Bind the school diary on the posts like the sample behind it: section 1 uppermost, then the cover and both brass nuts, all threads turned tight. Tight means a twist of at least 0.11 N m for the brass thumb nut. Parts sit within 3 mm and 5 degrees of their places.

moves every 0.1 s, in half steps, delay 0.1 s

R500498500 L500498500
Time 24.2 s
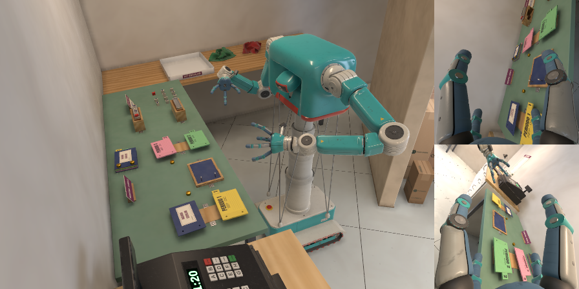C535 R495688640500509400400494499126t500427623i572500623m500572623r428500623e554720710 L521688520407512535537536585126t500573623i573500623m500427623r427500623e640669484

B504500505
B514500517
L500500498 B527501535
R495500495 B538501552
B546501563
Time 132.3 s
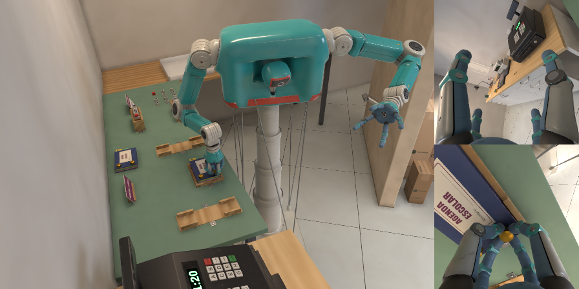C535 R478730530500600500523500403014t500487622i513500621m500514622r486500622e447683595 L622653480439512422429536561126t500573623i573500623m500427623r427500623e691632582

R507504503500618498500i481503489r521503487
R507504503500618498500i481503489r521503487
R506504501500620498500i481503490r520503488
R506504501500620498500i481503489r520503488
R506504501500620498500i481503489m499479487r520503488
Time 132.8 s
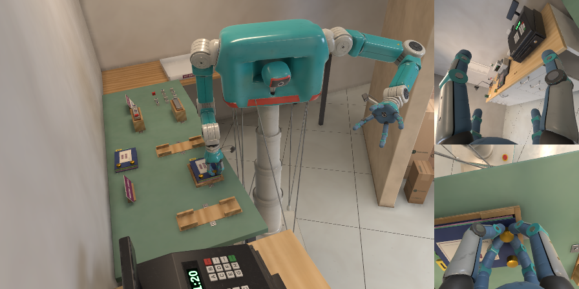C535 R478730530500600500424500435014t500487622i513500622m500514622r486500622e475686602 L622653480439512422429537561126t500573623i573500623m500427623r427500623e691632582

R506504501500612500500i481503489r521503488e582492500
R507504503500572500500i481503489m499478487r521503488
Ri481504489m499478487r521504488
Ri481504489m499478487r520504488
Ri481504489m499478487r520504488
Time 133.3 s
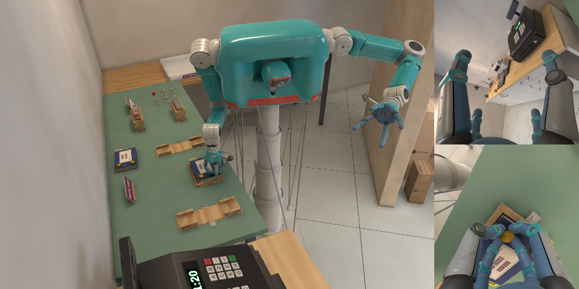C535 R478730530499600499401499483014t500488622i513500622m500515622r486500622e487685601 L622653480439512422429536561126t500573623i573500623m500427623r427500623e691631582

Ri481504489m499478487r520504488
R507504503502502498500t500511494i486502492m499484491r515502492e496502501
R507504503502506498500t500503498i496501498m500495498r505501498e492502500
Rt500499500i501500500m500501500r499500500e490502500
R504504501500498500500t500497500i502500500m500502500r498500500
R504504501500488500500t500496500i503500500m500503500r497500500
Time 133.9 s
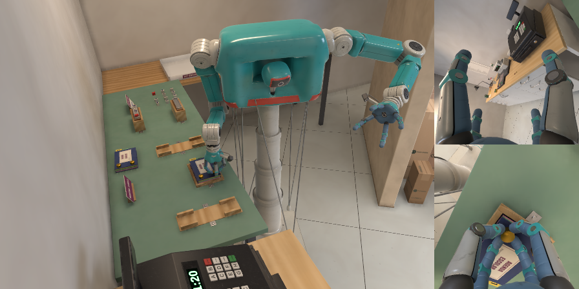C535 R478730530499600500401499485017t500487622i515500622m500517622r485500622e485685602 L622653480439512422429536561126t500573623i573500623m500427623r427500623e691632582

R504500501502478498500t500496500i504500500m500503500r496500500
R502496502502470498500t500496500m500503500r496500500
R500494500500466500500i503500500e461502501
R500490500500456500500t500499500i501500500m500501500r499500500e442502499
R500492500500428500500e418502492
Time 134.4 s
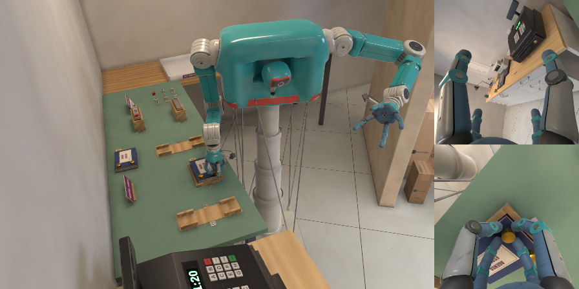C535 R479729530500600500410500457026t500482621i519500622m500521622r481500622e476686602 L622653480439512422429536561126t500573623i573500623m500427623r427500623e691631582

R500496500502402500500m500499500e403498487
R498498502502390500500
R498498500502388500500t500498501i501500501r499500501
R498498500500386500500
R500498500500386500500
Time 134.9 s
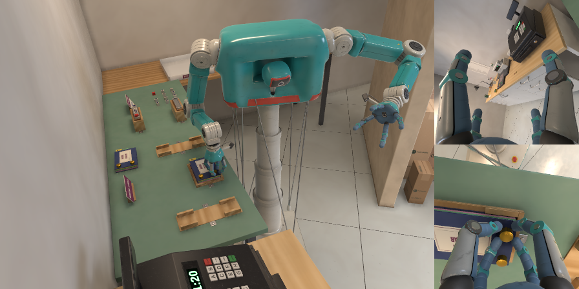C535 R479729530500600500487500401026t500481622i520500623m500520622r480500622e449683596 L622653480439512422429536561126t500573623i573500623m500427623r427500623e691631582

R500498502502388500500
R498496500502388500500i501500500m500501500
R498496500502388500500
R498498500502388500500
R498498500502388500500t500499501m500501501r499500500
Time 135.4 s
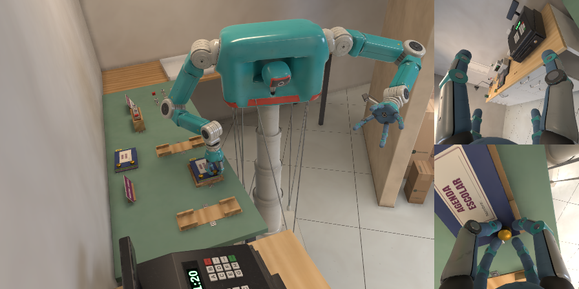C535 R479729530500600500580500440028t500480622i521500623m500521622r479500623e428674582 L622653480439512422429536561126t500573623i573500623m500427623r427500623e691631582

R498498500500388500500
R500498500500386498500t500499500
R500498500502386500500t500499500i501500500
R498496500502386500500
R498496500502388500500e476464448
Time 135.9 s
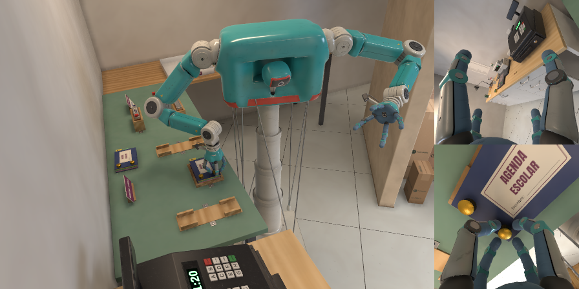C535 R479729530500600500591500541030t500479623i522500623m500522623r479500623e416663566 L622653479439512422429536561126t500573623i573500623m500427623r427500623e691631582

R500498500502388500500
R500498500500398500500
R498496500500438500500
hold
hold
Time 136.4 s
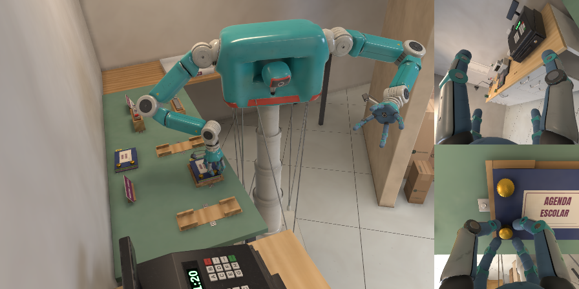C535 R479729530500600500543500590030t500479623i522500623m500522623r479500623e413657557 L622653479439512422429536561126t500573623i573500623m500427623r427500623e691632582

R500498500500500500500t500501500m500499500
R500498500500496500500t500505500i495500500m500495500r504500500
R500496500500494500500
R500496500500500500500t500505500m500494500r504500500
R500498500500514500500t500505500i495500500m500494500r504500500
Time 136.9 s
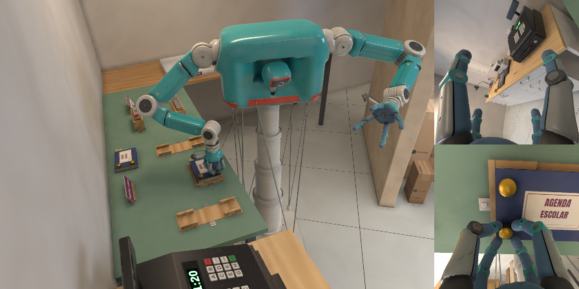C535 R479729530500600500542500591022t500483623i518500623m500518623r482500623e413656556 L622653479439512422429536561126t500573623i573500623m500427623r427500623e691632582

R502498502500554500500t500500499i495500500r504500500
R502498502500594500500t500501500i499500500m500498499r501500500e515534546
R500498502498612500500t500508496i491500495m500490494r509500495
R500498502498616500500t500513493i484500490m500484490r515500491
R502498502498618500500t500513493r515500491
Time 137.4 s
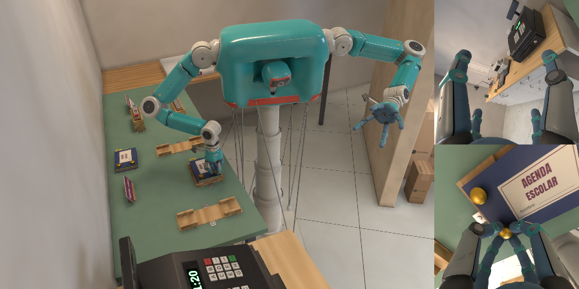C535 R479729530500600500594500533016t500485623i514500622m500514622r485500622e417664567 L622653480439512422429536561126t500573623i573500623m500427623r427500623e691631582

R502498502498618500500t500512494i486500492r514500492e539544563
R503498503498618500500t500513493i484500491m500484491r516500491
R503498503500618500500t500515492i482500490m500481489r518500490
R503498503500616500500t500516491i481499489m500479488r521500488
R503498503498616500500i481499489e570542562
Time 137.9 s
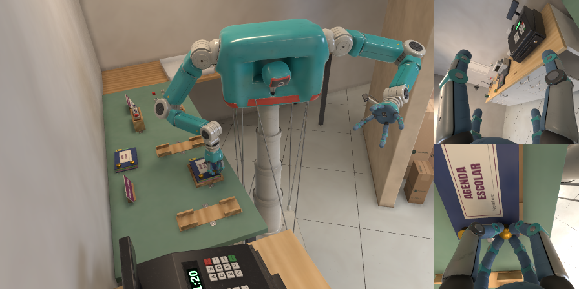C535 R479729530500600500572500431015t500485622i513500622m500513622r485500622e429675583 L622653479439512422429536561126t500573623i573500623m500427623r427500623e691631582

R505498503498616500500t500516491i481499489r521499488
R505498503498618498500i481499489m500479487r521499488
R505498503500618498500
R507498503500616500500
R507498503500616500500
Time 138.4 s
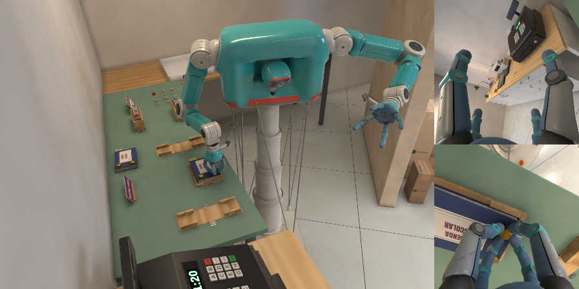C535 R478729530500600500471500404014t500486622i513500622m500514622r485500622e452684596 L622653479439512422429536561126t500573623i573500623m500427623r427500623e691632582

R507498503498618498500
R507498503498618498500
R509496502498616500500i481499488m499478486r521499487
R509498502500616500500
R509498502500618498500e586492501
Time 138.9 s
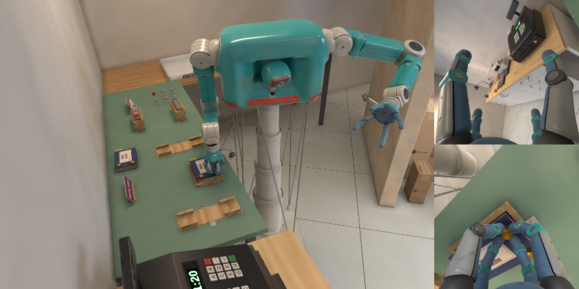C535 R478729530500600500402500482014t500486622i514500622m500514622r486500622e481686601 L622653479439512422429536561126t500573623i573500623m500427623r427500623e691632582

R509498502498618498500e537494500
R506498501498618498500i480499488m499477486r519499489e511498502
R506498501500618498500e502500500
R506498501500618498500e502500500
R508498500500616498500e502500502
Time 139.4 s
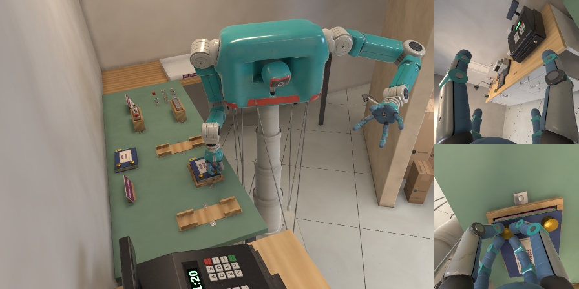C535 R478729530500600500440500580014t500486622i515500622m500514622r487500621e486685601 L622653479439512422429536561126t500573623i573500623m500427623r427500623e691631582

R508496500498608498500e504500501
R506496501498568498500e502500500
R506498501500524500500m499479487
R506498501500504500500
hold
